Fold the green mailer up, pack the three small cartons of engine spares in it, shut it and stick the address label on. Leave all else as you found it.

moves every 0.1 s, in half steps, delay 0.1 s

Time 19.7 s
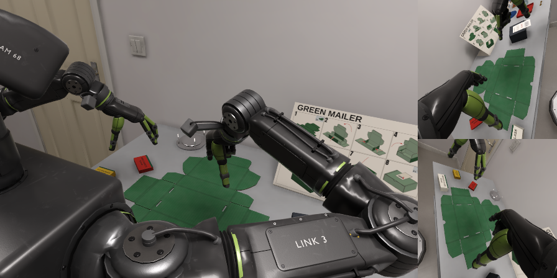C530 R505604397500600500470500595072t515488623i515605624m506544575r490540568l478538565e561577319 L447604427500600500405500470096t515512623i521394624m504394625r487393622l472396602e351577425

hold
R505506504501496502500t500510501i500484501r500500499l500501497 L504504500500504500500t500496501i500505501m500505500r500505500l500503502
R515526522501490502500t500512501i500483498 L515516505500510500500
R524542535504486502500t500513501i500485496 L523526508501514502500i500507501m500505500r500505500l500503502
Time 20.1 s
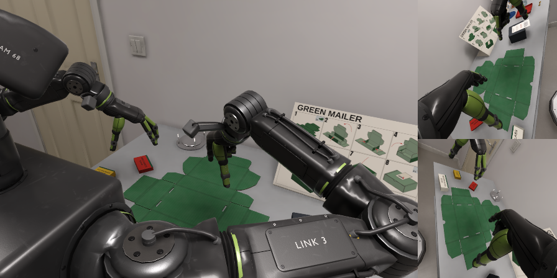C530 R506607399500600500467500594057t515496624i515592625m506544575r490540566l478539560e561578319 L449606427500600500404500473096t515509624i521399625m504397625r488397622l472398603e352578426

R527546540504484502500t500510497i501486483 L528530509501516502500t500494500i500505500m500505500r500505500l500504502
R528544537504484502500t500511491i501489485 L528530509500516500500t500495501i500502500m500501500
R525544536505484502500t501513483i500497492 L526528509500516500500t500483502i500507501m500504500r500503500
R525544536505484502500t500510485i500499497 L525528507500516500500t500495501i500502500m500502500
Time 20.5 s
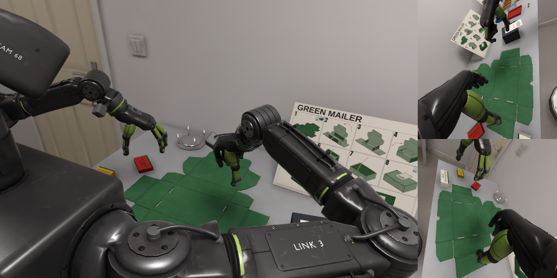C530 R512616407498600502457497590037t516508619i516577609m506544575r490540566l478539560e560583320 L454612430499600500401499483087t515504625i521403625m504401625r488402622l472402605e356581428

R526544538504484502500t500504492 L526528509500516500500t500487501i500508501m500505500
R526544538504484502500t499501501i500498499m500500499 L526528509500516500500t500507498i500497499m500501500
R526544538504484502500t500506500i501493497m500500497r500500498l501500498 L526528509501516502500
R528544537505484502500t500503499i500499500m500500499r500500499l501500500 L526528509501516502500
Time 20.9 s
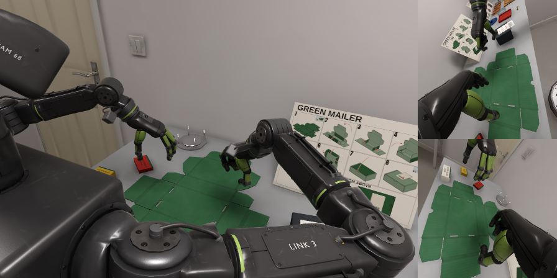C530 R518626416496600504446494584031t516515609i516577608m506544574r490540566l478539560e559589323 L460618432498600500400498496076t515496625i521407626m504404625r488402622l472402605e362584429

R526544538505484502500t501508496i501494498m500500498r500500498l501500498 L526528509500516500500t500504500m500499500
R526544538504484502500t500498498i499503501m500500502r500500501l500500501 L526528509500516500500i500499500
R526544538504484502500t500497499 L524528509500516500500
R527546540504484500500 L526530509500516500500
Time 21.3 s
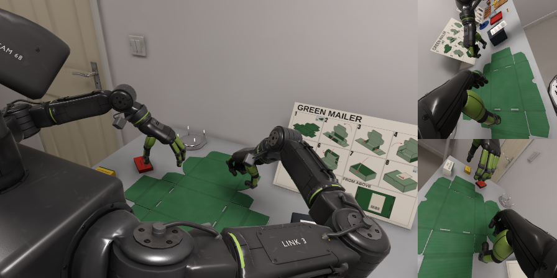C530 R524636425493600506436491576024t516520606i516574607m506544573r490540565l479539559e555595330 L466625434497600500400497508085t515503625i521403625m504403625r488402622l472402605e368588431

R529550543504482500500i500502500 L528530509502518499500
R527560540504484502500 L531544510500520500500
R521572529504488502500 L536570514501522502500
R513572518504492500500e468522537 L532586512501520502500
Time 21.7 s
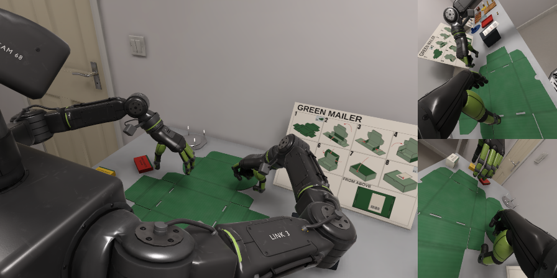C530 R531651434490599508427488567029t516517607i516577608m506544575r490540566l479539560e547603343 L474637437497600501403497524085t515503625i521403625m504403625r488402622l472402605e379594431

R507552508e478514522 L516586505500512500500
R500532500 L504580500
R496526498 L498578497
R498520497 L496562498502500499500
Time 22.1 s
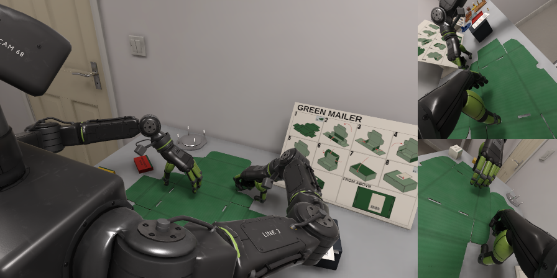C530 R532661436490599509426487566029t516517607i516577608m506544575r490540566l479539560e543606345 L477655438496600501405496530085t515503625i521403625m504403625r488402622l472402605e383603428

R499510498 L497530499
hold
hold
hold
hold
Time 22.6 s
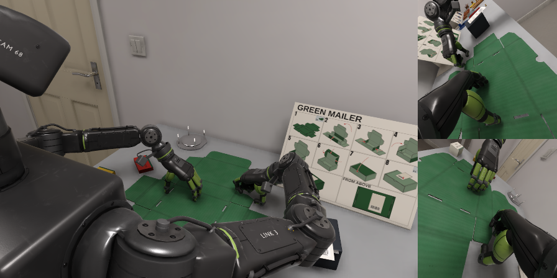C530 R532663436491599509426487566029t516517607i516577608m506544575r490540566l479539560e543606345 L477660438497600501405496530085t515503625i521403625m504403625r488402622l472402605e383605428

hold
R498496497
hold
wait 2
L499504498
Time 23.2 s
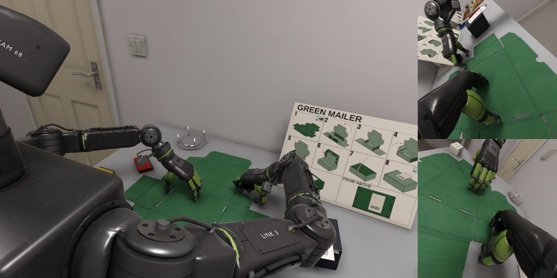C530 R532663436491599509426487566029t516517607i516577608m506544575r490540566l479539560e543606345 L477659438497600501405496530085t515503625i521403625m504403625r488402622l472402605e383605428

L497508499
L497512499
L497512499
L496518498
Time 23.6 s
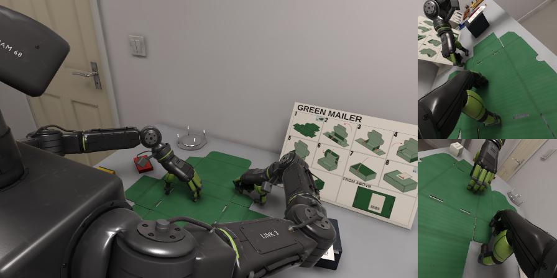C530 R532663435491599509426487566029t516517607i516577608m506544575r490540566l479539560e543606345 L477661438497600501405497530085t515503625i521403625m505404625r488402622l472402605e383605427

L496522498
R498498501
L495520498
Lm499497502
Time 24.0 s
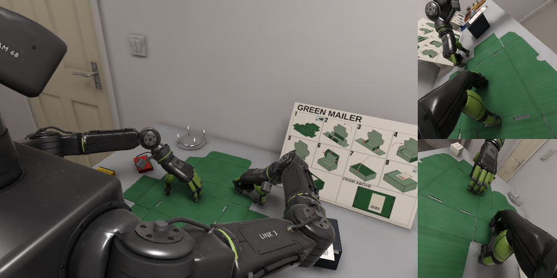C530 R531662435491599509426487566029t516517607i516577608m506544575r490540566l479539560e543606345 L477661438500600501404499530084t515503625i521403625m505405624r488402622l472402605e383606427

hold
L495520498m498496502
R499502498 L495524498
R497508499 L493526499m498495503
R495510498 L493530499
R497510499 L493534499m498494503
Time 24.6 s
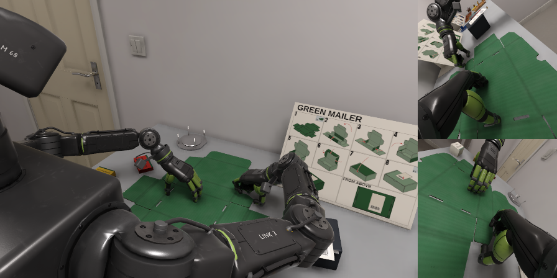C530 R531664435491599509426487566029t516517607i516577608m506544575r490540566l479539560e542607346 L477661438501600501405501530084t515503625i521404625m505405624r488402622l472402605e383607427

R499510498 L493536499
R500512500 L493538499m497493503
R501512502 Lm497492503
R501512502 L492540498m497491503
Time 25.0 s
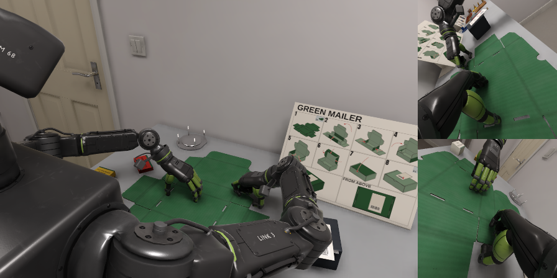C530 R530666435491599509426487566029t516517607i516577608m506544575r490540566l479539560e541608346 L477661438502600501405502530084t515504625i521403625m505406624r488402622l472402605e383607426

R501500502 Lm497490503
Lt500499500
Lm497489503
Lm497488503
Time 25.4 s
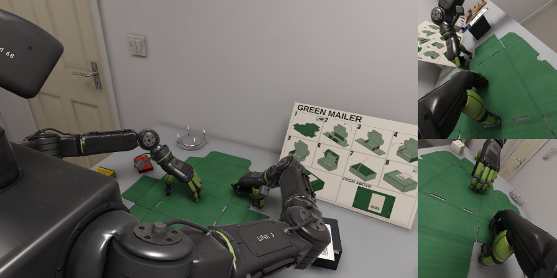C530 R530665435491599509426488566029t516517607i516577608m506544575r490540566l479539560e541608346 L477661438502600501405502530084t515504625i521403625m504406625r488402622l472402605e383607426

Lm496487502
Lm496487502
R501502502 Lm496487502
R498502504 L493542499t500499499m496486502
R494502506
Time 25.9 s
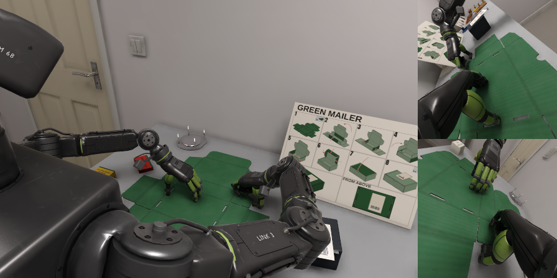C530 R530666435491599509426487566029t516517607i516577608m506544575r490540566l479539560e541608346 L477661438503600501405502530084t515503624i521403625m504406625r488402622l472402605e383607426

R492502507
R492500507 Lt500499500m496486502
R503502501
Lt500499501
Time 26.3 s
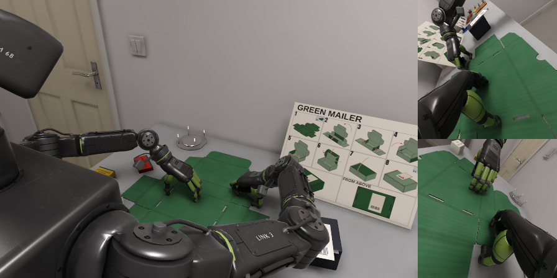C530 R529665436491599509426488566030t515516607i516577608m506544575r490540566l479539560e541608346 L477661438503600501405503530084t515504623i521403625m504405625r488402622l472402605e382607426

Rt501501500 Lm495485501
hold
hold
Lm495485501
R500502504498500501500
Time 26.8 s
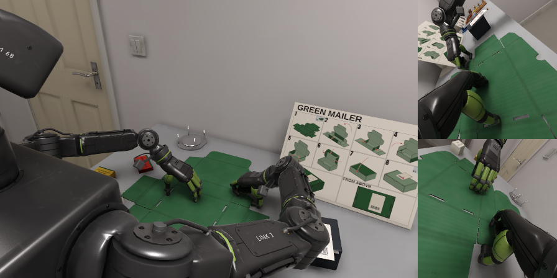C530 R529666435491599509426487566029t516517607i516577608m506544575r490540566l479539560e541608346 L477661438503600501405502530083t515503624i521403625m504405625r488402622l472402605e383607426

R497502506 Lm495484501
R494500506498500501500 Lt501500501
R494498506
R494490506t501501499
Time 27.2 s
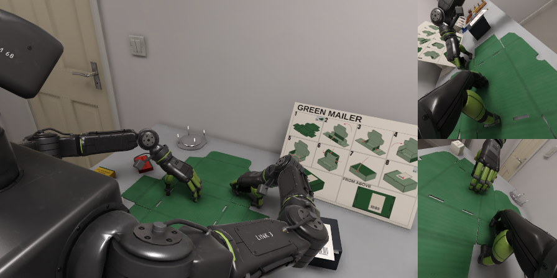C530 R529665436491599508426488566030t516516607i516577608m506544575r490540566l479539560e541608347 L477661438502600501405502530083t515503625i521403625m504405625r488402622l472402605e383607426

R494478506 Lt501500500
R492474507t501502498 Lm495483500
R491476508 Lt501500499m495482500
R489478509
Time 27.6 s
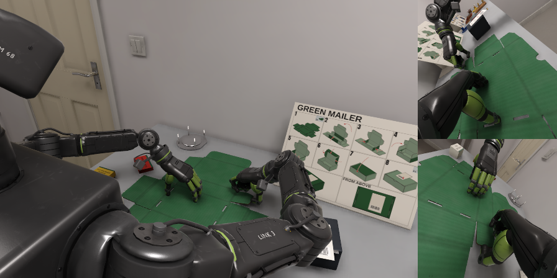C530 R529660436491599508426488566030t516516607i516577608m506544575r490540566l479539560e542606346 L477661438502600501405502530083t515503625i521403625m504405625r488402622l472402605e383607426

R487480510t501502499
R485482511
R484482512t501502499 Lt501500500m495482500
R496496505
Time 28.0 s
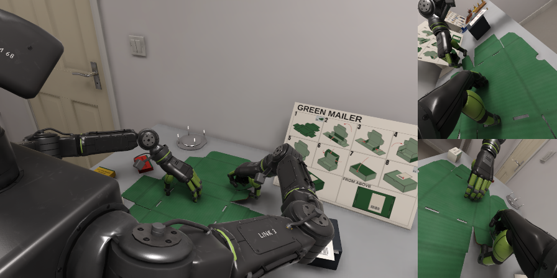C530 R527656437491599508426488566029t516517607i516577608m506544575r490540566l479539560e543605347 L477661438502600501405502530084t515503624i521403625m504405625r488402622l472402605e383607426

R519518494 Lt501501500
R532540487
R528552489500500500500
R509546500t499499500
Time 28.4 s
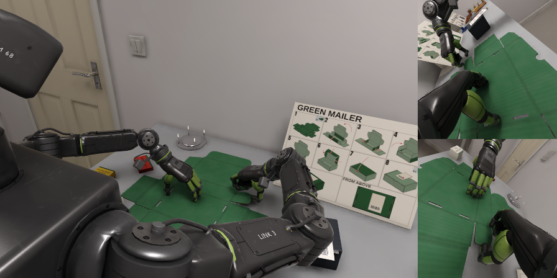C530 R530661435491599508426488566027t517519606i516577608m506544575r490540566l479539560e542606346 L477661438502600501405502530083t515502624i521403625m504404624r488402622l472402605e383607426

R487522517t499498501
R474492524 Lt501502500
R471464521e503480510
R468454521499500498500
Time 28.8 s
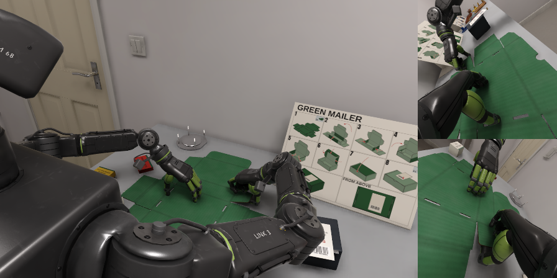C530 R526662438491599508425488565029t516517607i516577608m506544575r490540566l479539560e540607349 L477661438502600501405502530083t515502624i521403625m504404624r488402622l472402605e383607426

R461458524496500498500 Lt501503500
R450472529493500495500
R443488533490500490500t500501499 Lm495483501
R444508532488500486500
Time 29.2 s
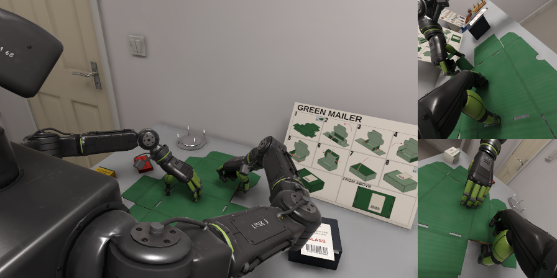C530 R515655444495600503425495566029t516516607i516577608m506544575r490540566l479539560e537602355 L477661438502600501405502530084t515503625i521403625m504405624r488402622l472402605e383607426

R448528530487500485500 Lt502503499
R455542526490500487500
R465552520493500492500
R477546513
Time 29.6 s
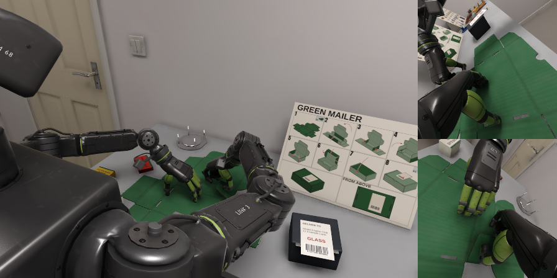C530 R505663449505600495425507566028t516517606i516577608m506544575r490540566l479539560e526603364 L477661438503600501405502530085t516504624i521403625m504404624r488402622l472402605e383607426

R492524507 Lt501501500
R508494498
R523466492502500503500e536484482
R539436487507500508500
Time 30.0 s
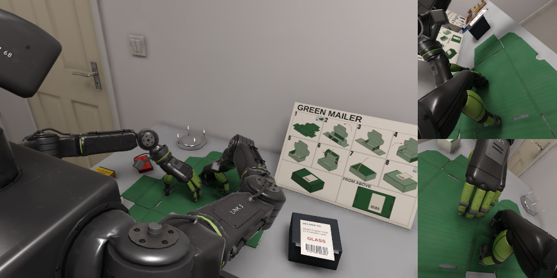C530 R506661448504600495425506566028t516518606i516577608m506544575r490540566l479539560e528602363 L477661438503600501405502530086t516504624i521403625m504404625r488402622l472402605e383607426

R545420482509500511500t500499500 Lt500500501
R536420470508506509500
R518432446503516505500
R505438428499526503500 Lt500500499
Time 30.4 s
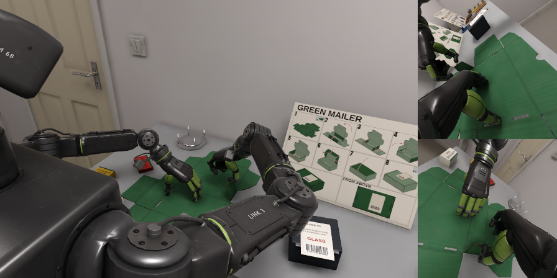C530 R512647443499600501427499569029t516517607i516577608m506544575r490540566l479539560e538598356 L477661438502600501405502530085t516504625i521403625m504405625r488402622l472402605e383607426

R496438412498534501500e571464411 Lt500500499
R489442403497540499500 Lt499499499
R474464406500548500500e544486415
R460488417504558500500e523516434
